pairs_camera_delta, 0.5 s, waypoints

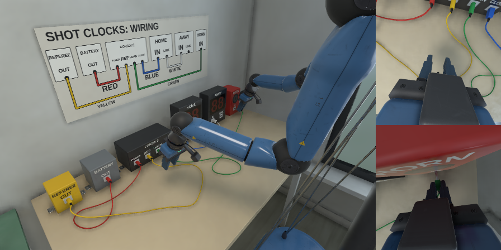R 337 -105 1368, -24 68 69, 71 -36 61, 13. L -72 148 818, -24 68 69, 71 -36 60, 31. Base. Camera 640, -3 -87 -49

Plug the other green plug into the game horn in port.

R: position x=-19 y=-12 z=+16 rotation rx=+0.2 ry=+0.0 rz=+0.1 grip=-6 | L: position x=+0 y=+0 z=+0 | base forward=+0 left=+0 turn_left=-0.1
